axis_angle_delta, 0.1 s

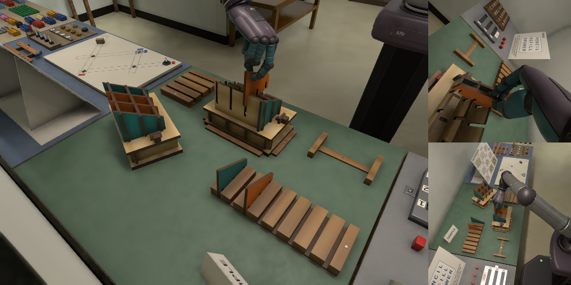R 543 -238 970, 22 2 -98, 6 100 3, 1, tips 15 39 124, 24 53 125, 7 55 125, -10 43 56, -22 42 51. Base. Camera 1015 41 1277, -55 -47 -69, -63 78 -2

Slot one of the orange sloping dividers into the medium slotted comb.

position: 0.0 0.1 -0.8; gripper: 0.0; thumb: 0.3 2.1 -0.8; index: -0.3 -1.1 -0.5; middle: -0.2 -0.9 -0.4; ring: 0.0 -0.1 0.0; little: 0.1 -0.1 0.1
